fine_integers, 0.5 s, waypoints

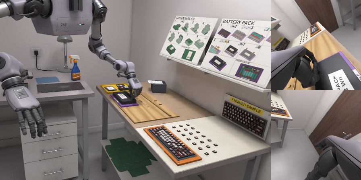R 418 -477 214, 0 0 -100, 100 0 0, 96, tips 15 -12 123, 26 105 124, 5 106 125, -16 106 122, -40 102 103. L 269 342 47, 1 0 -100, -93 35 -1, 0, tips 15 -39 105, 21 -47 106, 5 -44 64, -12 -41 57, -27 -39 52. Base. Camera 1080 -854 593, -53 79 -32, 82 57 6
41830,-47726,21420,-22206,-22210,-20,9600,1501,-1206,12306,2592,10543,12444,500,10633,12532,-1610,10619,12174,-3972,10202,10319,26924,34224,4700,-17817,25809,-130,0,1467,-3881,10511,2093,-4721,10638,500,-4367,6386,-1163,-4147,5685,-2738,-3854,5217,0,0,0

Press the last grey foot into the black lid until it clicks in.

41848,-47901,21508,-22210,-22219,5,9600,1499,-1201,12307,2591,10539,12445,500,10631,12533,-1610,10615,12175,-3972,10200,10320,26654,34369,4725,-17899,25847,-33,0,1625,-4703,10484,2007,-4140,10468,500,-4463,6325,-1162,-4244,5590,-2740,-3962,5111,7,-3,-5
